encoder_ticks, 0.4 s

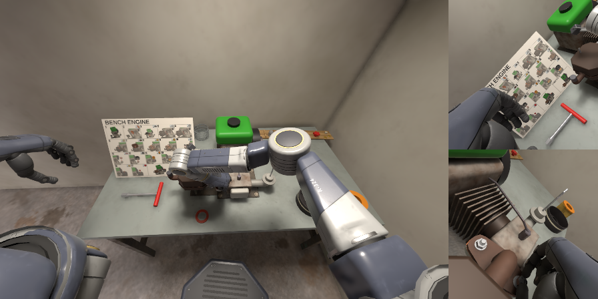R joints -19 83 -105 64 77 -108 156, 424 52 111, -3 -1 -100, 30 -95 1, 2, tips 17 34 106, 18 58 107, 7 44 66, -10 42 59, -21 41 54. L joints 97 68 -33 110 90 -113 -7, 296 437 362, 0 -1 -100, -99 17 0, 35, tips 15 -22 124, 21 -72 126, 4 -72 125, -13 -73 121, -28 -74 110. Torso joints 556. Base. Head 5 47. Camera 111 9 677, 68 5 -73, 8 -100 0
1832,2992,852,2777,2921,818,3818,2,17,34,106,18,58,107,7,44,66,-10,42,59,-21,41,54,3153,2824,1678,3302,3076,760,1965,35,15,-22,124,21,-72,126,4,-72,125,-13,-73,121,-28,-74,110,556,0,0,2048,2101,2583

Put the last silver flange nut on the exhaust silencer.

1831,2989,851,2774,2920,819,3823,6,17,31,106,19,61,107,7,44,66,-10,42,59,-21,41,54,3153,2825,1679,3302,3077,760,1965,35,15,-21,125,21,-72,126,4,-72,125,-13,-73,121,-29,-74,109,556,0,0,2048,2100,2583
